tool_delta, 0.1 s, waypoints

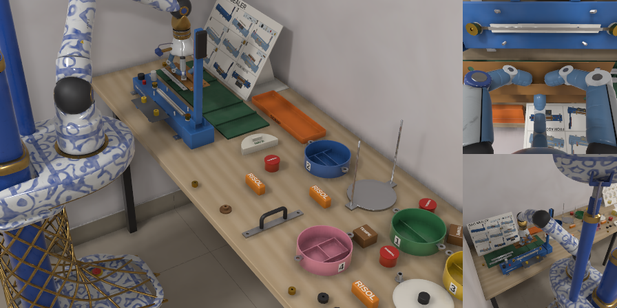R -165 1100 2020, 1 100 -1, -2 1 100, 23, tips 0 -20 132, 15 7 132, -19 11 132. Base. Camera 1245, 0 58 82, 100 0 0

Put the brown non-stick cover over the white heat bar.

R551485549500502500485t500501499i497500499m504497498 B500500500
